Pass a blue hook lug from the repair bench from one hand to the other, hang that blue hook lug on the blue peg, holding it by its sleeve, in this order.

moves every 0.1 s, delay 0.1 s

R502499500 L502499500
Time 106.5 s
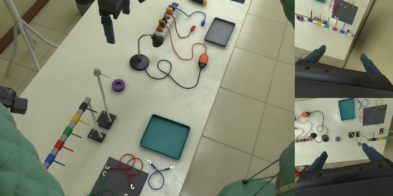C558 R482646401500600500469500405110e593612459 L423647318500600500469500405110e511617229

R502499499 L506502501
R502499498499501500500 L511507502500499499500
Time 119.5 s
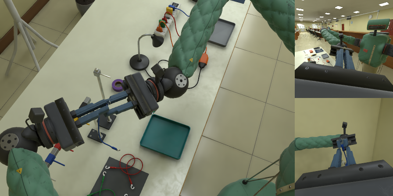C558 R474652337417477449454476585012e584642472 L478646337588497547547524415006e499662206

R501498500500500500497
hold
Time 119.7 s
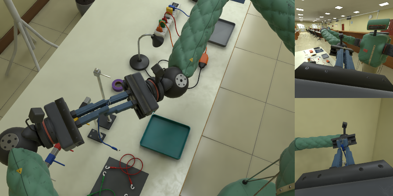C558 R474652337417477449454476585008e584642472 L478646337588497547547524415006e499662206

R502498500500500500497
hold
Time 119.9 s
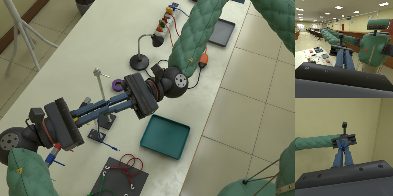C558 R474652337417477449454476585006e584642472 L478646337588497547547524415006e499662206

R502498501
L501498501500500500530
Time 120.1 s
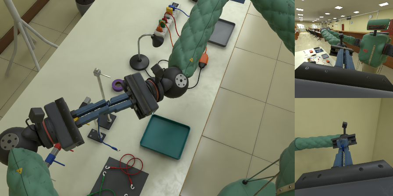C558 R474652337417478449454476585005e584642472 L478646337588497547547524415006e499662206

hold
hold
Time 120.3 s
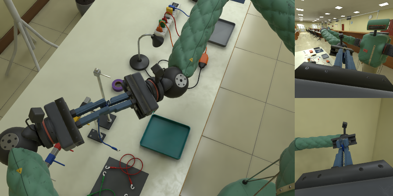C558 R474652337417478449454476585005e584642472 L477646337588497547547524415021e499662206

hold
L502499500
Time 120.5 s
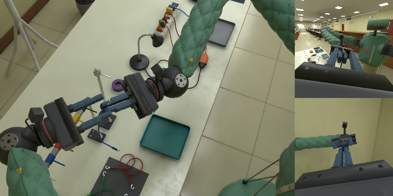C558 R474652337417478449454476585005e584642472 L477646337588497547547524415036e499662206

L497499498
L490499494
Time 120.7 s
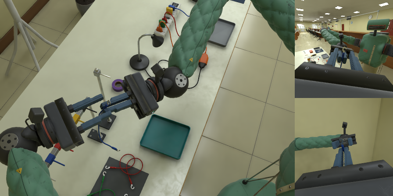C558 R474652337417478449454476585005e584642472 L477646337588497547547524415036e499662206

R503499502 L481499489e495502511
R504500502 L473500485e495502512
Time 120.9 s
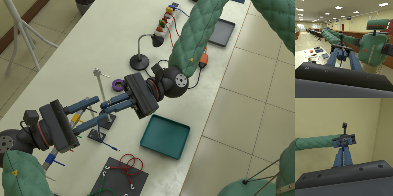C558 R474652337417478449454476585005e584642472 L474646335588497547547524415036e499662206

R505503501499502499500 L466499482e493504516
R503507497498504498500 L466499481
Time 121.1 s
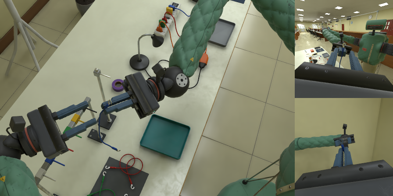C558 R475652338417478449454476585005e585642472 L467647332588497547547524415036e498662207

R497513491498509496500 L472499484
R491518485497513494500 L481500489
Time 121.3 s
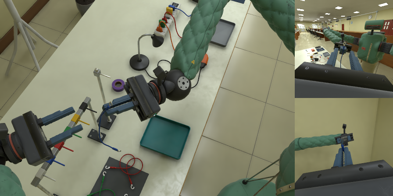C558 R475654337415478453457478588005e584642471 L459647328588497547547524415036e498663209

R488521480496515493500 L491499494
R487524478496517493500
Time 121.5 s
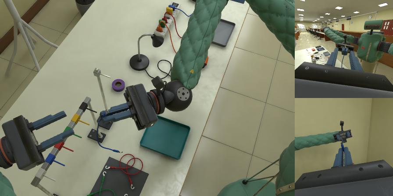C558 R472659333409482462465482592005e579639466 L456647326588497547547524415036e497663210

R487524478496517493500e458496453
R488524479496517492500 L503498502
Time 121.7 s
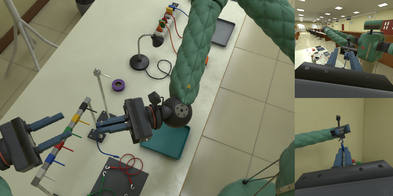C558 R469664328405486473475487596005e570637457 L455647325588497547547524415036e497664210

R487524480496517492500
R487524480496517492500
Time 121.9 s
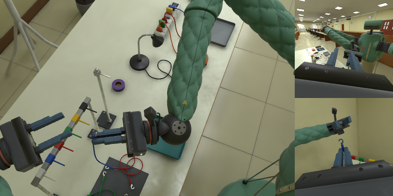C558 R466670324401491486486491599005e562636447 L455647325588497547546524415036e497663210

R488524479496517492500
R489524479496517493500
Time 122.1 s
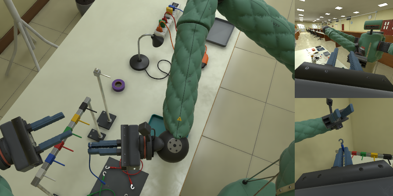C558 R462675320400496498498494600005e555637437 L455647325588497547547524415036e497663210

R489525479496517493500
R489525481496517493500
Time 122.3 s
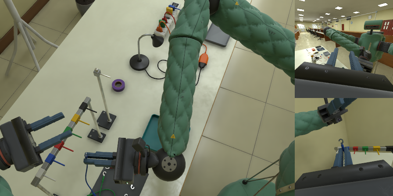C558 R460681315401502510510497599005e548639427 L455647325588497547547524415036e497663210

R489526487496516493500e475522458
R489527494497514494500
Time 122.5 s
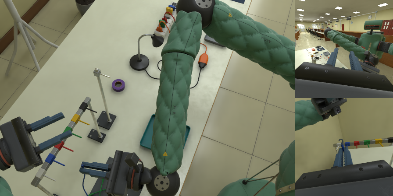C558 R457686311403507522522499597005e542643417 L455647325588497547547524415036e497663210

R489527502497511495500
R490526506498509495500 L502498502
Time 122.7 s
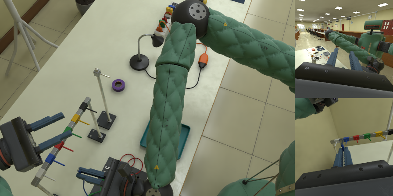C558 R454693310406512531532499595005e538647410 L455647325588497547547524415036e497663210

R493520506498507497500
R496513504499505498500
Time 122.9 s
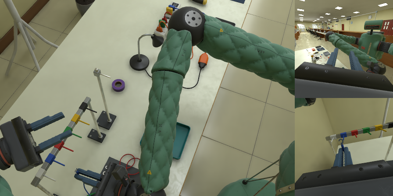C558 R452698311408516537537500593005e535651408 L455647326588497547547524415036e497663210

R499506502
hold
